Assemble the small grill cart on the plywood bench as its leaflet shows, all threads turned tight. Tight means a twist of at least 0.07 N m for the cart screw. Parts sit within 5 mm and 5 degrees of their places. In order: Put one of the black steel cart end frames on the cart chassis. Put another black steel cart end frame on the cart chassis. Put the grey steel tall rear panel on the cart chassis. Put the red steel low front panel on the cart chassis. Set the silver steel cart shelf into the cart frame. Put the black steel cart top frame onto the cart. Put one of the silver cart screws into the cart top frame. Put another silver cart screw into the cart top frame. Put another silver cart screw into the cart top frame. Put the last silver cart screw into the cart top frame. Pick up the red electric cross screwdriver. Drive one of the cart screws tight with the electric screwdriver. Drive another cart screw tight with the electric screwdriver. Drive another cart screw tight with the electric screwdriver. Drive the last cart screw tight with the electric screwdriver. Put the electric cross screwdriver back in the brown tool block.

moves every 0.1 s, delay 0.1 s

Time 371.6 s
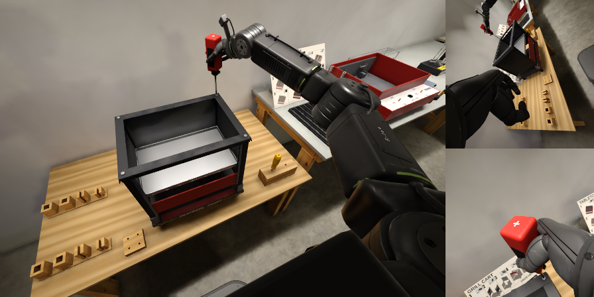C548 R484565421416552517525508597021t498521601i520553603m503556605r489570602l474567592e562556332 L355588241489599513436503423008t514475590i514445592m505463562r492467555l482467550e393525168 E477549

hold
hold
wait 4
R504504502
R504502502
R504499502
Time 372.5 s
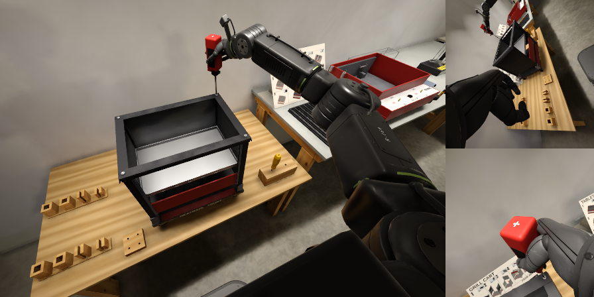C548 R484565420416551516523508597021t498521601i520552603m503556605r489570602l475567591e562556332 L355588241489598513436503423008t514475590i514445592m505463562r492467555l482467550e393525168 E477549

R504497502t516540482i498483494r498494500l498495500
R504495502
R504492502
R503489501i496486495r499494499l498494500
R503486501
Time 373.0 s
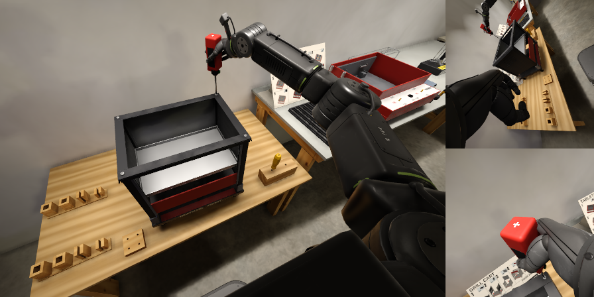C548 R484565420416551516524509597020t497520601i521551603m503556605r488570602l474567591e562555332 L355588241489599513436503423008t514475590i514445592m505463562r492467555l482467550e393525167 E477549

R503482500
R504479499t520541481i498481492m501490494r502493499l504493500
R504474498
R505470497
R505467497
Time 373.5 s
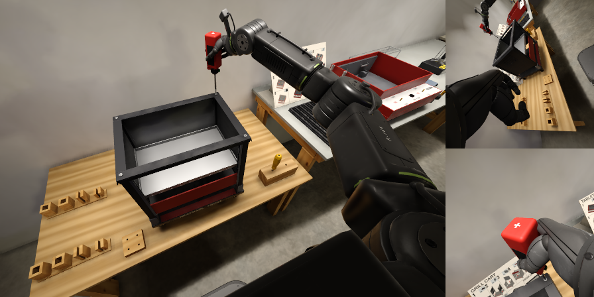C549 R484563419415551516524510597020t496520601i517552603m503554604r489569602l474566591e562555330 L356588240489599513436503423008t514475590i514445592m505463562r492467555l482467550e393525165 E477549

R506466496
R503495494500500500500
Rm501492497r501493499l504495500
R503499493
hold
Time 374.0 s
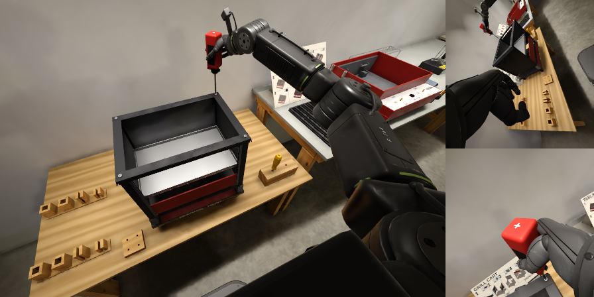C549 R484563419414549514522511597020t496520600i516553603m504554603r489568602l474567591e562555330 L356588239489599513436503423008t514475590i514445592m505463562r492467555l482467550e394524165 E477549

hold
R499493496
hold
R500495495
R501501499
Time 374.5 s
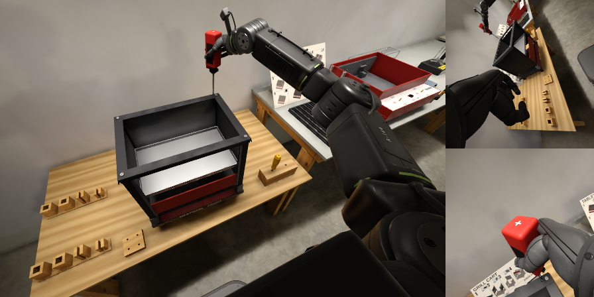C548 R484562419415550515523510597021t502520602i517553603m504553603r490567602l475564591e562555332 L356588240489598513436503423008t514475590i514445592m505463562r492467555l482467550e393525167 E477549

Rt513542480
R502497502
R502487499
R507477495500501500500t512541480 L502498498
R516473490501502500500
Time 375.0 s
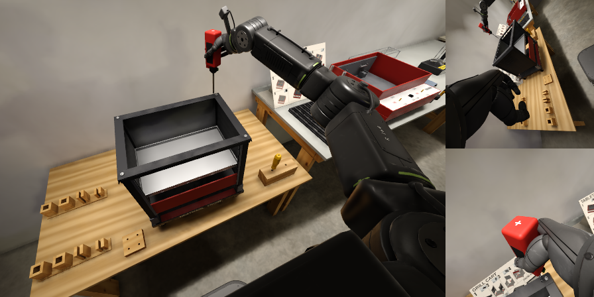C548 R484561420415551515524511597020t501520602i517553603m504553603r490567602l475564591e561555331 L355588240489599513436503423008t514475590i514445592m505463562r492467555l482467550e393525167 E477549

R531478486501504499500
R546488480501505499500t512541481m500493497
R559497476500506499500e556499479
R566502473500507499500
R568504471500508499500t511541481i500481493
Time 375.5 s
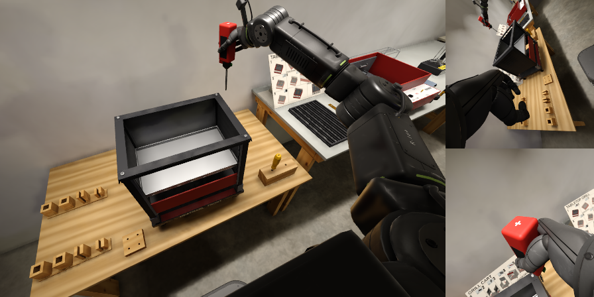C548 R501555413417551522531509595020t500520601i517553603m504553603r490567602l475565591e578553326 L355588241489599513436503423008t514475590i514445592m505463562r492467555l482467550e393525167 E477549

R568506470500508499500
R567506470500507499500
R567506471500507499500
R567507471500507499500t511541482i501480493l503496500
R567509472500508499500
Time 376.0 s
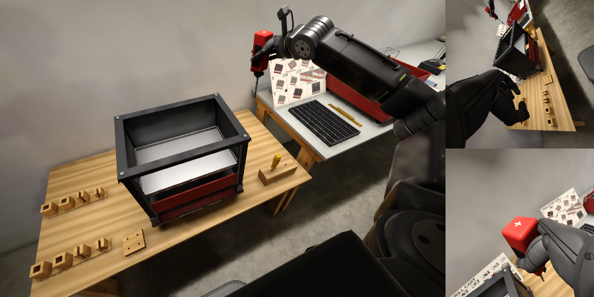C548 R524557404420551531540508591020t499520601i515553603m504553603r490567602l475565591e596553315 L355588241489599513436503423008t514475590i514445592m505463562r492467555l482467550e392525167 E477549

R566514473500509499500
R565520475500509499500
R562529479500509499500t511541482i503478492m500494499l504496500
R558538483500510499500
R551546488500510499500
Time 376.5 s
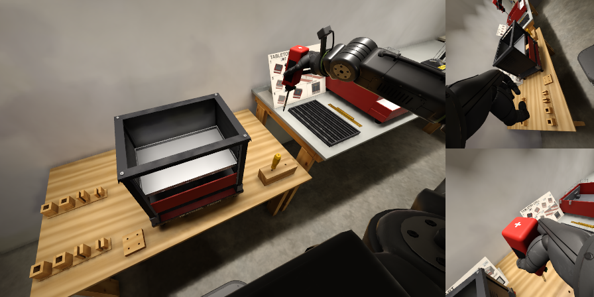C548 R550565395425552541551508586020t497520601i515553603m504553603r490567602l475566591e611548296 L355588241489599513436503423008t514475590i514445592m505463562r492467555l482467550e392525168 E477549

R544553493500510499500
R536559498500510499500
R529563502500510499500i501479492m500493497
R523566505500510499500
R518567506500509499500t513540483i500481493l503495501
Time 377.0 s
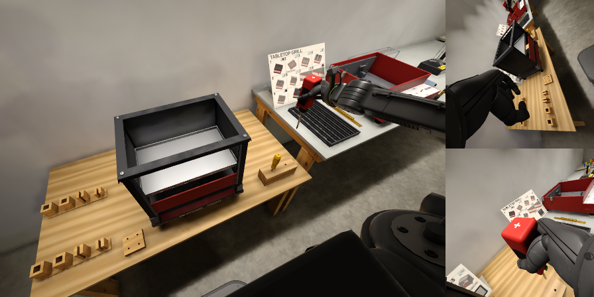C548 R566588395431552551563507578019t496521600i520551603m504553604r490568602l476567591e615547289 L355588241489599513436503423008t514475590i514445592m505463562r492467555l482467550e392525168 E477549

R515561506500508499500i495486495l501494501
R510547505500506499500
R507533504500505499500
R505523503500504499500t514539483i497483493l502495500
R504520502500503499500e495513506 Le500499500
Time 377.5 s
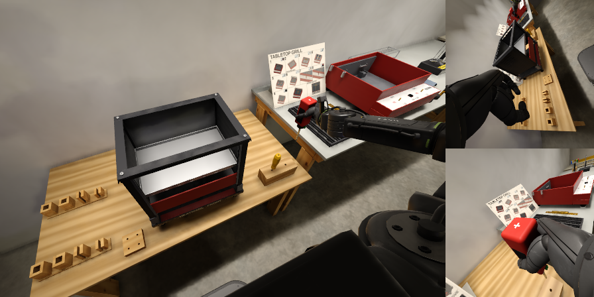C548 R571609398437552557570506571019t496521600i519552603m504553604r490568602l475568591e611553295 L355588241489599513436503423008t514475590i514445592m505463562r492467555l482467550e392525167 E477549

R504519502500503499500e496516503
R506520501500503499500e497521500
R508528503500504500500e495529501
R511543505500506500500e490542501
R512554506500507500500e485554500
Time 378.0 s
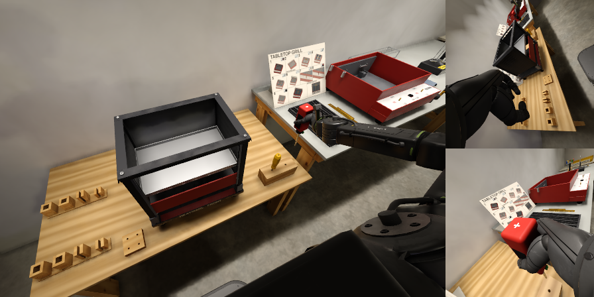C548 R573618400439553559572506569019t496521600i519551603m504553604r490568602l476568591e610559296 L355588241489599513436503423008t514475590i514445592m505463562r492467555l482467550e392525168 E477549

R511558505501507499500t515540483m500492497r500493499l502494501e481560497
R509554503e480557495
R506547500e479551493
R503540499500502499500t514540482i497482493l502496500e479544493
R501535498e479539493
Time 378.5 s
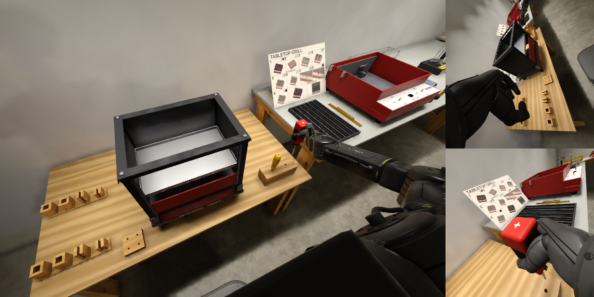C548 R577639402443552564577505564019t497521601i519551603m504553604r490568602l476567592e603580295 L355588241489599513436503423008t514475590i514445592m505463562r492467555l482467550e392525167 E477549

R500527498
hold
hold
hold
R500499499
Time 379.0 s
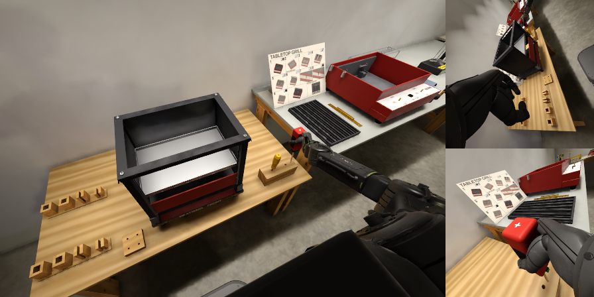C548 R577648402444553564577504563019t496521600i515553603m503552603r490565602l475567591e597591293 L355588241489599513436503423008t514475590i514445592m505463562r492467555l482467550e392525167 E477549

hold
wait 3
Ri502480492m501494498l502495500
hold
R500499499500500501500
R500500499
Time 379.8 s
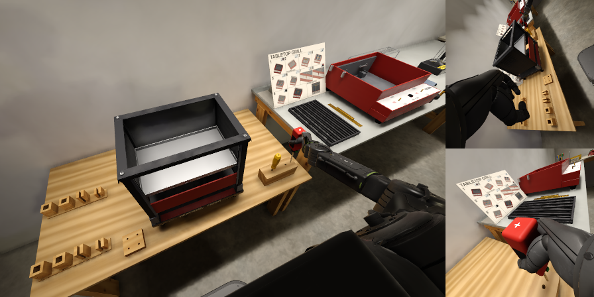C548 R577648402444553564577504563019t496521600i516552603m504552603r490565602l475567591e597592293 L355588241489599513436503423008t514475590i514445592m505463562r492467555l482467550e392525168 E477549

R499501499500500502500
R498503498501500503500e493512495
R498505498502500504500e489517493
R498506498503500504500e487520492
R498506498503500504500
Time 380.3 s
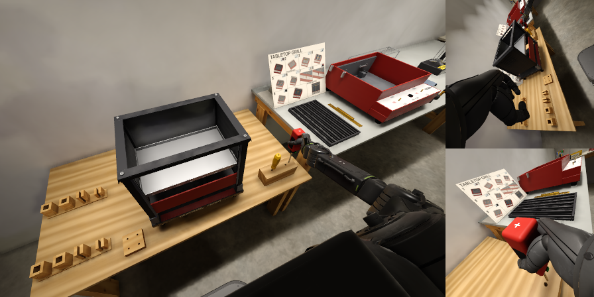C548 R576649402442550565577507564018t496521600i516552603m504552603r490566602l475568591e595595292 L355588241489599513436503423008t514475590i514445592m505463562r492467555l482467550e392525168 E477549

hold
hold
hold
hold
Rt516540483i501481493l501495501
hold
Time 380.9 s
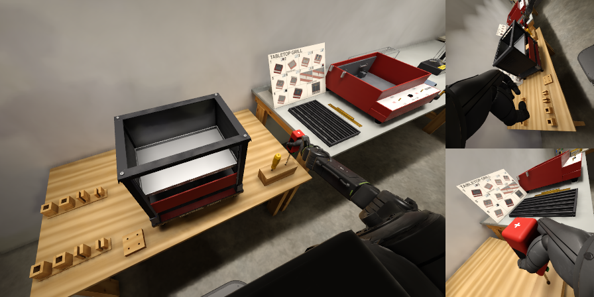C548 R576651402441547566577508564018t496521600i516552603m504552603r490566602l475568591e592599290 L355588241489599513436503423008t514475590i514445592m505463562r492467555l482467550e392525168 E477549

hold
Ri498483493l500495500
hold
R499499500
hold
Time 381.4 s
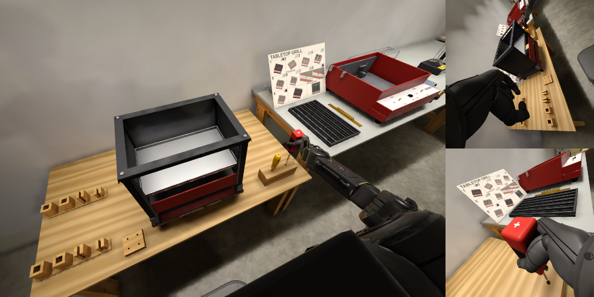C548 R576651402441547566577508564018t497521601i519551602m505553603r491566602l476568591e592599290 L355588241489599513436503423008t514475590i514445592m505463562r492467555l482467550e392525168 E477549

hold
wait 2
R500499496
R499499494
R499500494
hold
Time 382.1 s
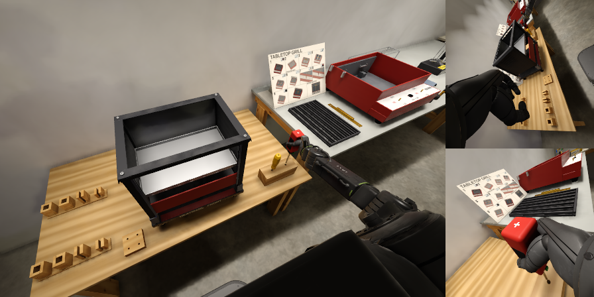C548 R575651401441547566577508564018t497521601i519551602m505553603r491566602l476568591e592599290 L355588241489599513436503423008t514475590i514445592m505463562r492467555l482467550e392525168 E477549

R500501498e495506497
R500502499e494507497
R500504499t516539482i497484494l500494501
R500504499
R500505499
